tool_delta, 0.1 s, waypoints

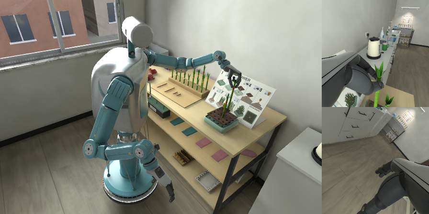R 26 822 523, 0 100 -1, 72 0 -69, 96, tips 15 -12 123, 21 106 124, 4 106 125. L 460 581 1073, -13 72 -68, -97 4 22, 0, tips 16 -38 124, 16 -59 125, 7 -45 62. Base. Camera 879, 1 57 82, 100 -2 0

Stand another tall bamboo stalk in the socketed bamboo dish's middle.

R500500500500501500500t500500500i500500500 L496500504500500500501t501490497i502509497m500500500 B500500500
